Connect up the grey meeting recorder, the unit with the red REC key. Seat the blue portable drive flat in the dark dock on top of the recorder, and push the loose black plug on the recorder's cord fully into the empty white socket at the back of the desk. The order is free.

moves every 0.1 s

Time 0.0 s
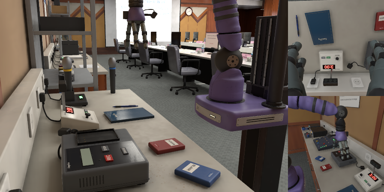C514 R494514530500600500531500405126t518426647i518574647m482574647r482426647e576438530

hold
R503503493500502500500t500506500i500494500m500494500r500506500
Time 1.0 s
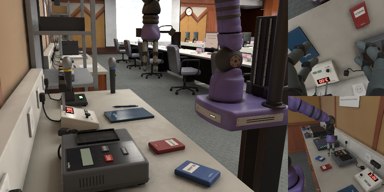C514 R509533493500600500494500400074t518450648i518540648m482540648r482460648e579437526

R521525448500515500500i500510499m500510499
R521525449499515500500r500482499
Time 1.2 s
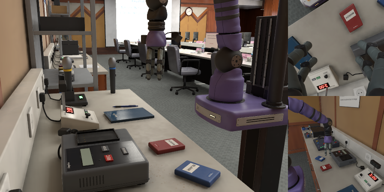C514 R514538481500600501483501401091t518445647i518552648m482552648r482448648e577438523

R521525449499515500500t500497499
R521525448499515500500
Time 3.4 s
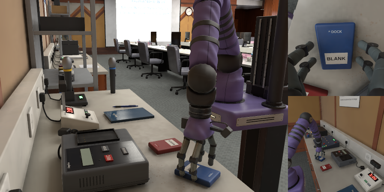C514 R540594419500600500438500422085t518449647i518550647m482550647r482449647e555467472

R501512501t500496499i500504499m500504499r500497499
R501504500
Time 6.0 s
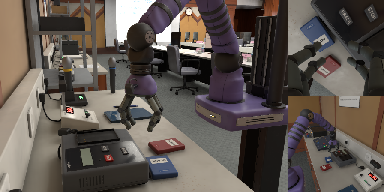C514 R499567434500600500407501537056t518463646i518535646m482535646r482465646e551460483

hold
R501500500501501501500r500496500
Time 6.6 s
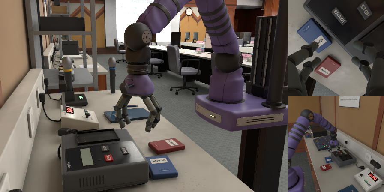C514 R498567435500600500407500538065t518459646i518541647m482541647r482459646e550461483

R506501498500479500500t500493500i500506500m500506500r500493500
R509501497500469500500t500488500i500512500m500512500r500488500
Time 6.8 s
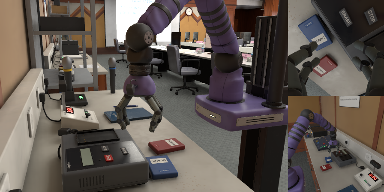C514 R500567434500600500402500519073t518455646i518544647m482544647r482456647e550461484

R511502496500462500500t500484500i500516500m500516500r500484500
R512502495500459500500t500483500i500518499m500518499r500482500
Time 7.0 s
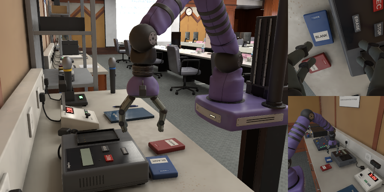C514 R502568433500600500401500489093t518445647i518554647m482554647r482446647e549460485

R512502496500458500500t500482500i500518499m500518499r500482500
R512502496500458500500t500483500i500517500m500517500r500483500
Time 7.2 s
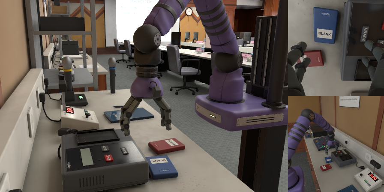C514 R505568432499600500409500458117t518433647i518566647m482566647r482433647e549460486

R512502496500458499500i500511500m500511500
R513502495500458499500t500496500
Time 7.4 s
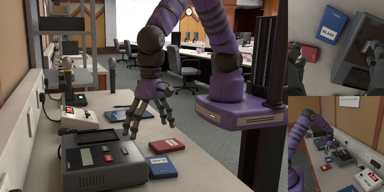C514 R508569431500600500428500431126t518425647i518574647m482574647r482426647e548460487

R512502495500458500500
R512502495500458500500
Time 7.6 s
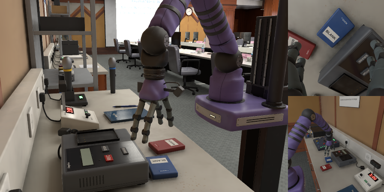C514 R510569430500600500453500412126t518426647i518574647m482574647r482425647e547460488

R512502496500458500500
R512503496500458500500
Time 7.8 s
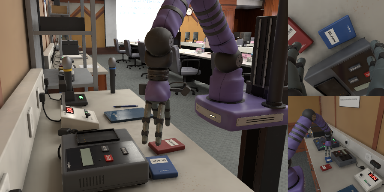C514 R513570429500600500483500401126t518426647i518574647m482574647r482425647e546460489

R511506496500460500500
R508523497500472500500
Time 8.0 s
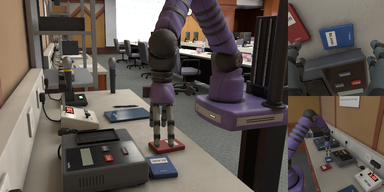C514 R515572428499600500512500401126t518426647i518574647m482574647r482425647e544461490

R504539498500486499500
R501538499
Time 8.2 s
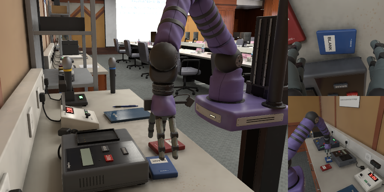C514 R516582428501600500519500402126t518426647i518574647m482574647r482425647e541464487

R500528500500499500500
R501514501
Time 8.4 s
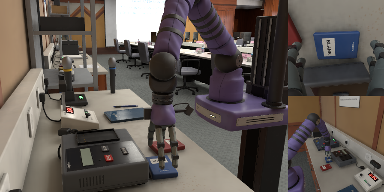C514 R516587428500600501520500402126t518426647i518574647m482574647r482425647e539468485

hold
hold
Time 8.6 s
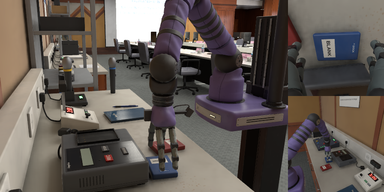C514 R516587428500600500519500402126t518426647i518574647m482574647r482425647e539468485

R500499500
R500501499
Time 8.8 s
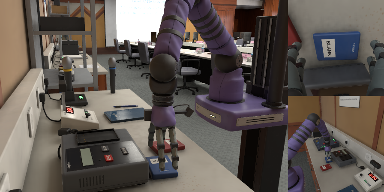C514 R516587428500600500519500402126t518426647i518574647m482574647r482425647e539468485

R499508498
R498516496500499500500
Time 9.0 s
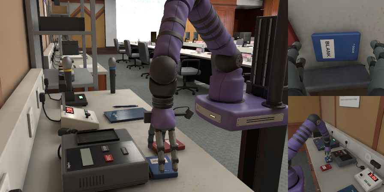C514 R516590428500600500519500402126t518426647i518574647m482574647r482425647e539469484

R498520497
R499517499
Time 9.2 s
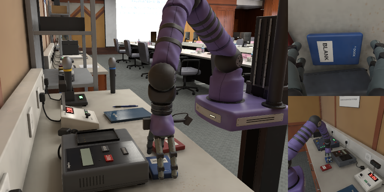C514 R515594427500600501520501402126t518426647i518574647m482574647r482425647e537472482

R500510500
hold
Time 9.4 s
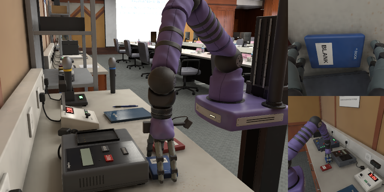C514 R515596427500600500520500402126t518426647i518574647m482574647r482425647e536474481

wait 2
Rt500506500i500494500m500494500r500506500
Rt500511500i500489500m500489500r500512500
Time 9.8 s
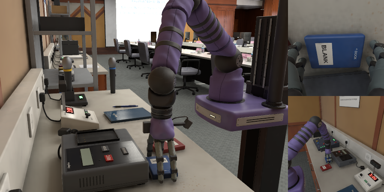C514 R515596427500600500520500402125t518430647i518570647m482570647r482429647e536474481

Rt500511500i500489500m500489500
Rt500509499i500489499m500490499r500510499
